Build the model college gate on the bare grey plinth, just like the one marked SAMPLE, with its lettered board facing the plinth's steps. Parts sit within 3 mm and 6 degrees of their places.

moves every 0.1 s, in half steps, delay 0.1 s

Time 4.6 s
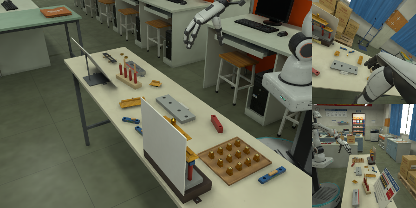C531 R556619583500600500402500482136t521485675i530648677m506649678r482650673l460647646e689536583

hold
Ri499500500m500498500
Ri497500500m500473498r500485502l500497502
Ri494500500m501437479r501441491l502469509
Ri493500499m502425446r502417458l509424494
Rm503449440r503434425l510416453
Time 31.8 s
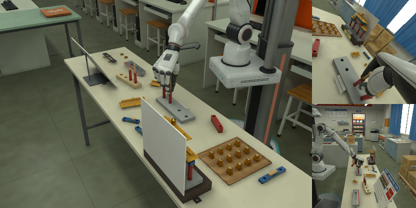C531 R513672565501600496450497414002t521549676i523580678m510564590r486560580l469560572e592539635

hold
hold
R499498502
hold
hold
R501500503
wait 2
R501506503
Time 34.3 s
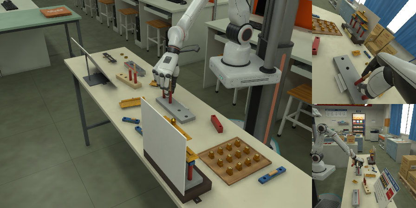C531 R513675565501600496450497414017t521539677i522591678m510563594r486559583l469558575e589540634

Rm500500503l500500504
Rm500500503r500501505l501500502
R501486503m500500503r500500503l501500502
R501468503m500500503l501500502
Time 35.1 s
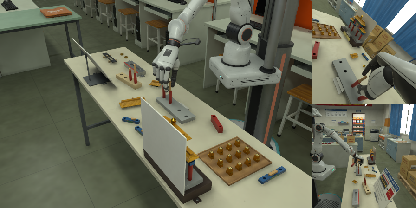C531 R513664565501600495450496414021t521537677i521597678m509562603r486557593l469556584e597537638

R464428545500506500500
R447452567500508500500
R435472577501512498500
R431484583503514499500
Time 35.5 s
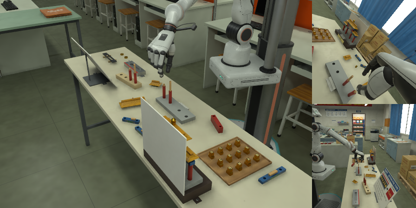C531 R505648574499600495446495416021t521537677i521597678m509562605r486557594l470555584e603536642

R430490584502512501500
R433494583501512503500
R431500583502514501500
R433504581502514501500
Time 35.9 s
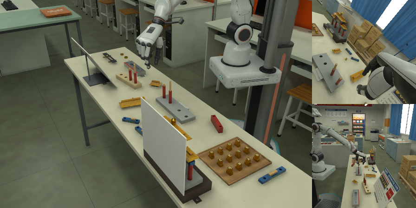C531 R490646592499600495438495422021t521537677i521597678m509562605r486557594l470555585e597537643

R433506581501512503500
R433510583501512503500
R433514581501514503500
R435520577503512503500
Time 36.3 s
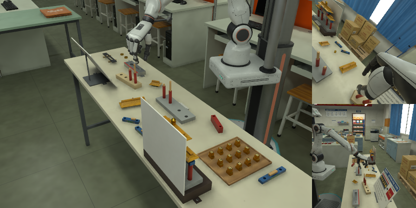C531 R473648612499600495430495429021t521537677i521597678m509562605r486557594l470555585e585540646

R440524573503512503500
R447532565501512503500
R460536550501508503500
R475542532501504503500
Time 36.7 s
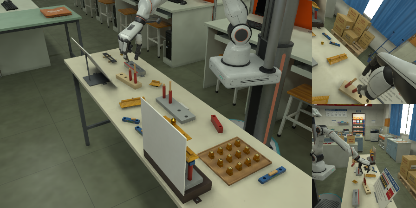C531 R461653625498600495425495435021t521537677i521597678m509562605r486557594l470555585e576544649

R489540515
R498532506501502503500
R502516501
R503506499
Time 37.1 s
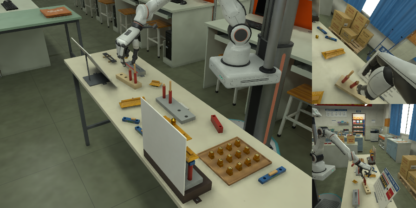C531 R457661630497600496423495436021t521537677i521597678m509562605r486557594l470555585e570547650

hold
hold
hold
R503516499
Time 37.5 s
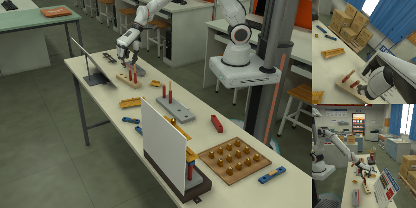C531 R457662629497600496423495436021t521537677i521597678m509562605r486557594l470555585e570547650

R503534499
R503546499
R503540499
R502532501
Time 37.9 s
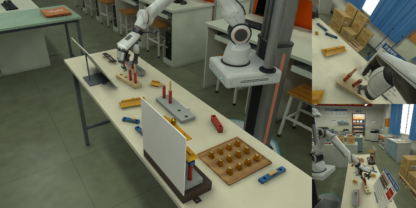C531 R457669629497600496423495436021t521537677i521597678m509562605r486557594l470555585e567549650

R502522501
R502510501
hold
R502498501
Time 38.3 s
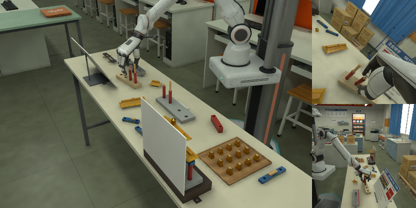C531 R457675629497600496423495436021t521537677i521597678m509562605r486557594l470555585e564550650

hold
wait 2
Rt500505500i500494500
hold
Rt500505500i500494500
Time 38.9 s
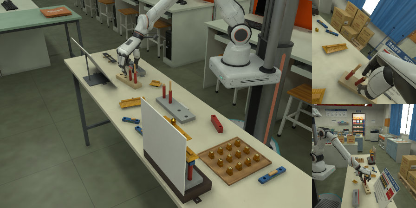C531 R457675629497600496423495436015t521540677i521593678m509562605r486557594l470555585e564550650

Rt500504500i501494500
Rt500504500i501494500
Rt500504500i501494500
Rt500504500i500494500
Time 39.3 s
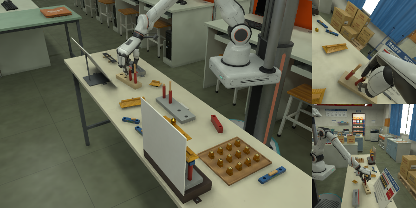C531 R457674629497600496423495436007t522545677i523585679m509562605r486557594l470555585e564550650

Rt499504500i500494500
Rt500504500i501494500
Rt500502499i500496499
Rt501507498i501493497m500500497r500501497l500500498
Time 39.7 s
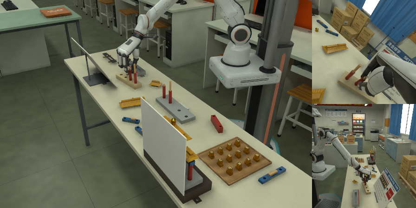C531 R457674629497600496423495436003t521547677i523581679m509562605r486557594l470555585e564550650

Rt501512496i502489495m500499495r500500496l501500496
R502492501i502489496r500500496l501501496
R502480501t501512496i502489496m500500495r500500496l501501496
R502470501t501512497m500500495r500500496l501501496
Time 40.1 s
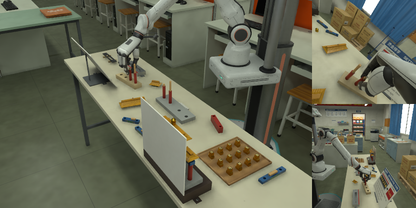C531 R457674629497600496423495436001t521548676i523580678m509561601r486557590l470556580e564550650

R502464501m500500496r500501496
R502466501m500500496r500501496l500501497
R502474501m500500496r499501496l500501497
R502484501m500500496r499501496l500501497
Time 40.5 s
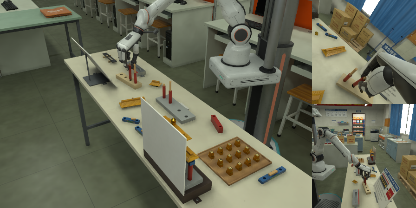C531 R457666629496600496423495436001t521549676i523580678m509562594r486558584l470558575e568548650

Rm500501496l500501497
Rr500502498l500501498
Rm500502498r500502498
hold
R502486501
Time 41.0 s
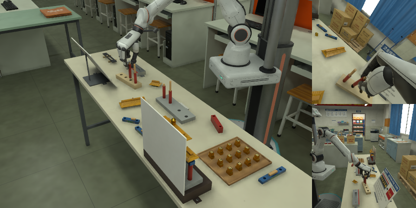C531 R457666629497600496423495436002t522549676i523580678m510564590r486560580l469559572e569548650

R502466501
R502442501
R502424501
R503410499
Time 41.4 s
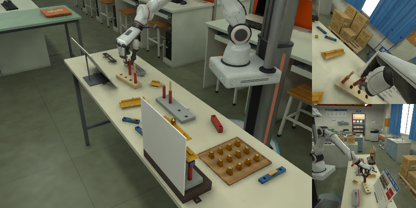C531 R457659629496600496423494436002t522549676i523581678m510564590r486560580l469559572e572546650

R506398494
R516408471501494498500
R530432440501488498500
R542456417501484498500
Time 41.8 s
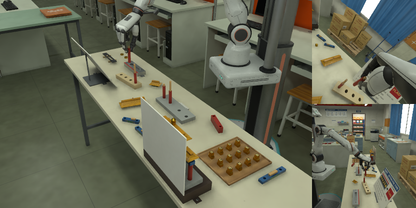C531 R459639627496600496424494435002t521549676i523581678m510564590r486560580l469559572e580542649

R551474409501484498500
R553486408500484500500
R553494408500482500500
R555500411501482498500
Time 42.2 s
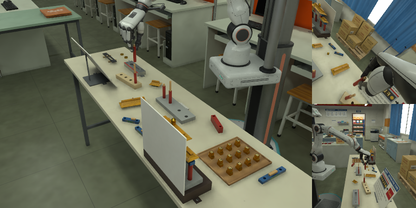C531 R469632607497600497432495427002t521549676i523581678m510564590r486560580l469559572e588539644

R558506412499482497500
R560508412498482499500
R561512417498484499500t502512497r499501499
R563514417498484499500
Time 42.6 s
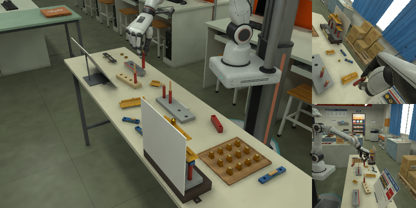C531 R481633587497600497443496418002t521549676i523581678m510564590r486560580l469559572e593538642

R564516420498482499500
R566518421498482499500
R567520423499484497500
R567524425499484497500
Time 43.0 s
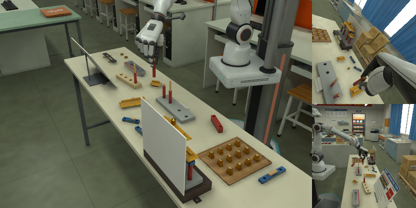C531 R498638567498600498456497410002t522549677i523581678m510564590r485560580l469559572e597537639

R569526426498482499500
R570532426498482499500
R569534432498484499500
R570538435498484499500
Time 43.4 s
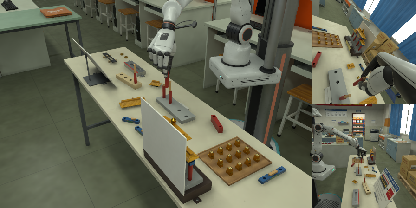C531 R511644552499600498466498406002t522549677i523581678m510564590r485561580l469559572e597537636

R569544436496484499500
R562550445496486499500
R555556455498488499500
R540554469498492499500
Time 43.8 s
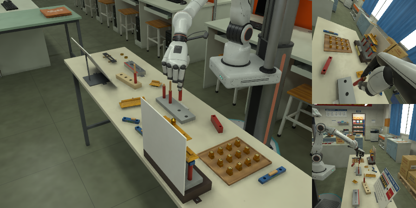C531 R526654538499600498478498403002t522549677i523581678m510564590r485561579l469559572e596538631

R523552482
R510544495496498499500
R504532501
R501518503
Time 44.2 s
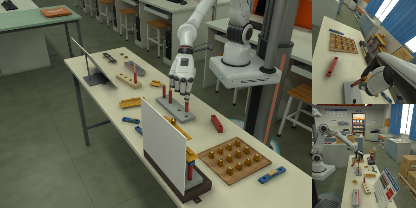C531 R532666533500600498482498402002t522549677i523581678m510564590r485561580l469559572e592541625

R499508502
hold
hold
hold
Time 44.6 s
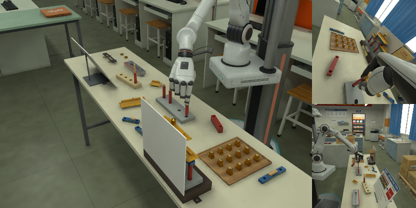C531 R532668533500600497482497402002t522549677i523581678m510564590r485561579l469559572e591541625

R499502504
R499508504
R499510504
R499508502
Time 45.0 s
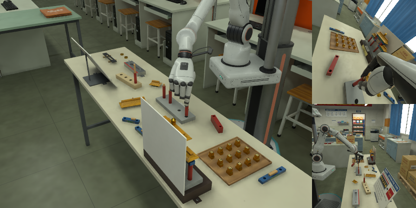C531 R531669533500600497482497402002t522549677i523581678m510564590r485561579l469559572e590541624

R501506503
R501504503
R501504503
hold
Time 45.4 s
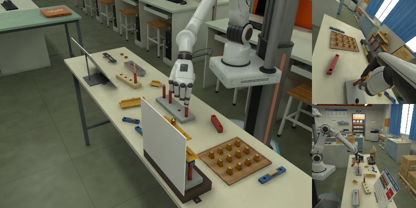C531 R531671533500600497482497402002t522549677i523581678m510564590r485561579l469559572e589542624

hold
hold
R501500503
R501502503
hold
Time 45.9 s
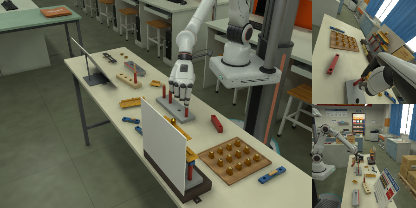C531 R531672533500600497482497402002t522549677i523581678m510564590r485561579l469559572e589542623

hold
hold
R499506502
R499512502
R501512503
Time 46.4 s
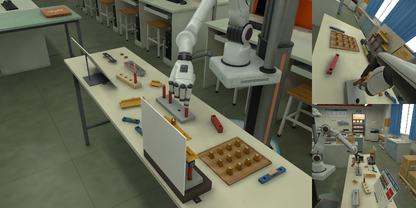C531 R531672533500600497482497402002t522549677i523581678m510564590r485561579l469559572e589542623

R502508501t502512496i501489497
hold
hold
hold
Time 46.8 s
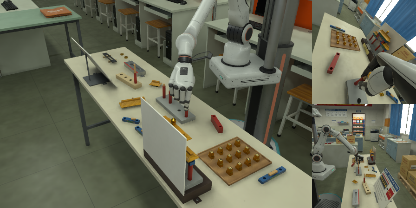C531 R531675533500600497482497402002t522549676i523581678m510564589r485561579l469559572e588543622

Rt501509497i501491497
Rt500503499i500497499
Rt500499500i500501500
Rt500499500i500502500
Rt500499500i500502500
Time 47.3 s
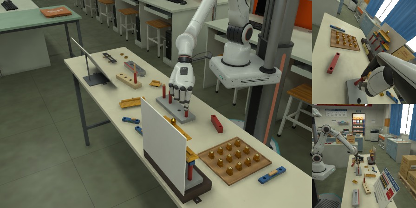C531 R531675533500600497482497402004t522548676i522582679m510564590r485561579l469559572e588543622

Rt500498500i499502500
Rt500494500i499507500m500499502r500499502l500499502
Rt500489500i499512499m499501505r501496504
Ri499511499m499500507r500498508l501497507
Rt499495500m500499505r500499506l501499504
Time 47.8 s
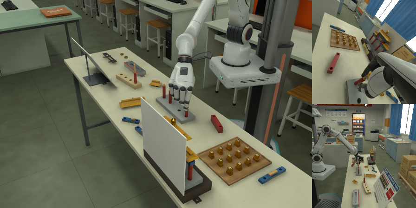C531 R531675533500600497482497402018t522539676i522592678m509564593r486558583l469558574e588543622

Rm500496507r500500504l502497505
Rm500498506r500500503l501498504
R501496503m500500507r500500503
R501478503m500500503r500500503l500500502
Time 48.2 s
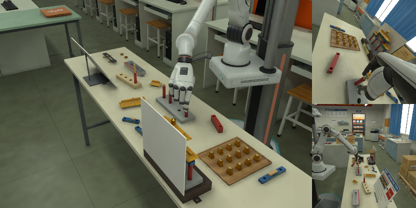C531 R531675533500600497482497402021t521536676i521597678m509561601r486557589l470555581e588543622

R499454504m500501503r500500503l500501502
R496428507r500500503
R491418516l501501502
R472426541500504500500
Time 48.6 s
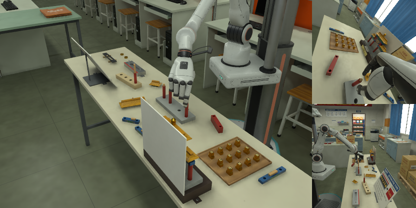C531 R531666533499600497482497402022t521536676i521597678m509562605r486557593l469555584e592540626

R453442567501506498500
R440454581501506498500
R437464584501506498500
R438472587503508499500
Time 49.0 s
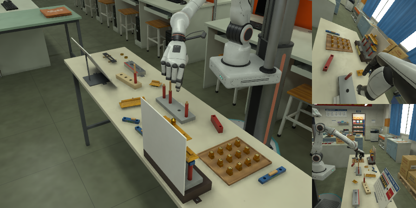C531 R521652546499600496478496402022t521536676i521597678m509562605r486557594l470556585e596538634

R435474590503508499500
R435478590501508498500
R435482588501506498500
R437484589503506499500
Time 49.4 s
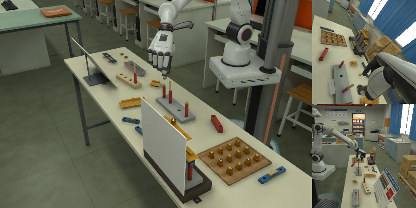C531 R505646566500600495472495404022t521536676i521597678m509562605r486557594l470556585e595538639

R435486590502508501500
R435488590502508501500
R434490592503508499500
R435494590501508498500
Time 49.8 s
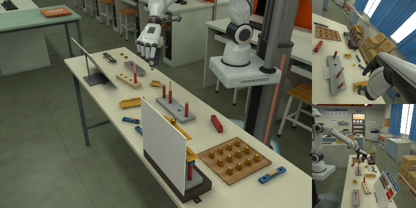C531 R493643583500600495467495406022t521536676i521597678m509562605r486557594l470556585e591538641

R435496590500508500500
R436498586502508501500
R436502586502508501500
R442510580500506500500
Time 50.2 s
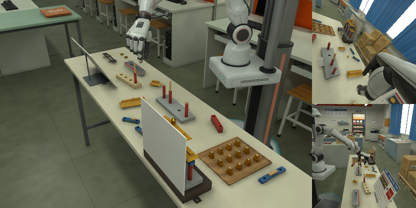C531 R478642603500600494462495408022t521536676i521597678m509562605r486557594l470556585e581541645

R449518572500506500500
R465528550
R479534531
R491532516501502503500
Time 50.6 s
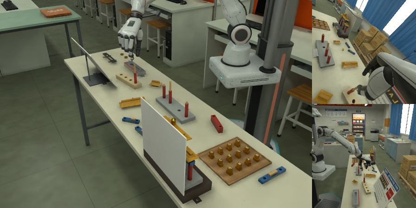C531 R466647618501600493458494409022t521536676i521597678m509562605r486557594l470556585e570547649

R498524506
R503512499
R503504499502500501500
hold
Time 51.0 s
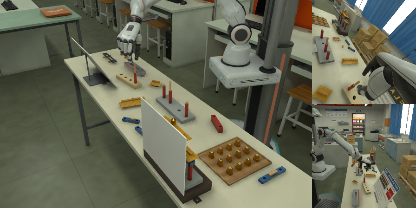C531 R465652619500600494457494410022t521536676i521597678m509562605r486557594l470556585e569547649

hold
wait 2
R503498499
hold
hold
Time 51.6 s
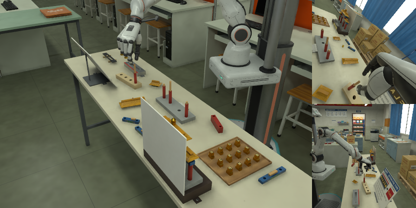C531 R465652619500600494457495410022t521536676i521597678m509562605r486557594l470556585e569547649

hold
R502518501
R502540501
R504560501
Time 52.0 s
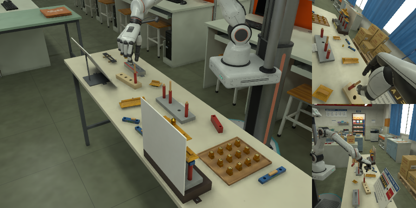C531 R465655619500600494457495410022t521536676i521597678m509562605r486557594l470556585e568548649

R502568501
R502566501
R504556501
R504538501
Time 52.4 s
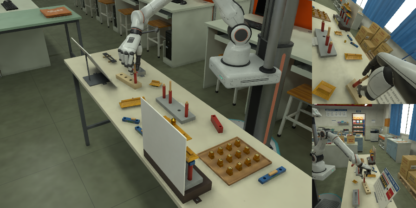C531 R465669619501600494457495410022t521536676i521597678m509562605r486557594l470556585e562552650

R502524501
R501510503
R502502501
hold
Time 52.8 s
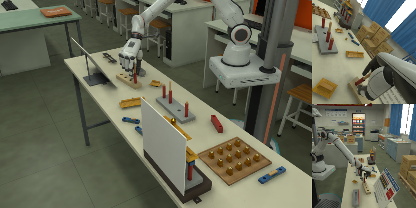C531 R466674619501600494457495410022t521536676i521597678m509562605r486557594l470556585e560553650

hold
Rt500502500
Rt500504500i500497500
hold
Rt500503500i500497500
Rt500503500i500497500
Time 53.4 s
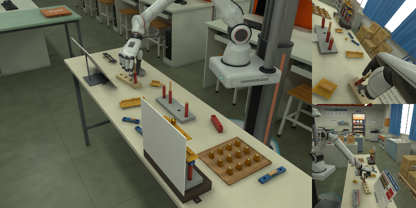C531 R466674619500600494457495410017t521540676i521595678m509562605r486557594l470556585e560553650

Rt500503500i500497500
Rt500503500i500496500
Rt500503500i500496500
Rt500503500i500496500
Rt500503500i500496500
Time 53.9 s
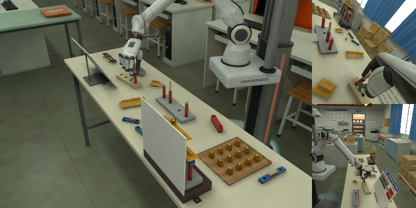C531 R466674619500600494457495410011t522544676i522590678m509562605r486557594l470556585e560553650

Rt499503500i500496500
Rt500503500i501496500
Rt500503500i501496500
Rt500503500i500496500
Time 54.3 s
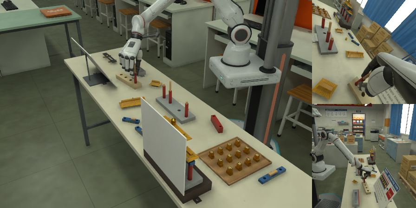C531 R466674619500600494457495410005t521548676i522585678m509562606r486557594l470556585e560553650

Rt500503500i500496500
Rt500503499i500497499m499500499r500500499l500500499
Rt501507498i501493498m500500496r500500496l500500497
Rt501511496i502490496m500499495l501500496
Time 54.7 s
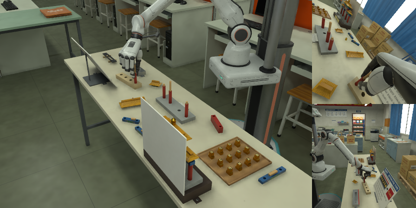C531 R466674619500600494457495410002t521549677i522583678m509562605r486557594l470556585e560553650

Rm500500495r500500496l501501496
R502488501t501512497i502489497m500500495r500500496l501501496
R502474501t501511497m500500496r500500496l501501497
R502466501m500500496r500501496l500501497
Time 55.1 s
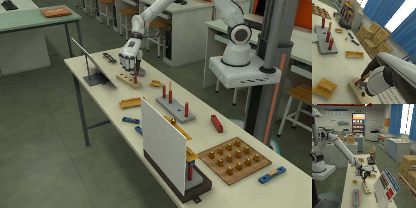C531 R466673619500600494457495410001t522550676i523582678m509562599r486557588l470557579e560553650

R502464501m500500496r500501496l500501497
R502470501m500500496r500501496l500501497
R500478500i501489496m500500496r499501496l500501497
R500490500m500500496l500501497
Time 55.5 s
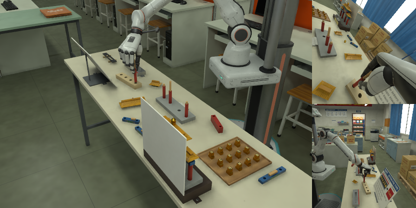C531 R466666619500600494457495410001t522550676i523582678m509563594r486558583l470558575e563551650

R502496501m500501497r499502498
hold
hold
R502480494m500501499r500502499
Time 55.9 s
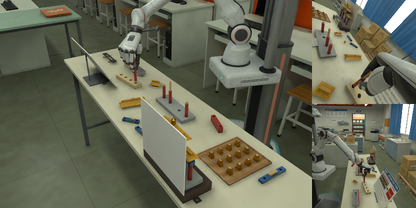C531 R466665619500600494457495410001t522550676i523582678m509564590r485560580l469559572e564551650

R506462481
R515456454
R524462432
R531466413
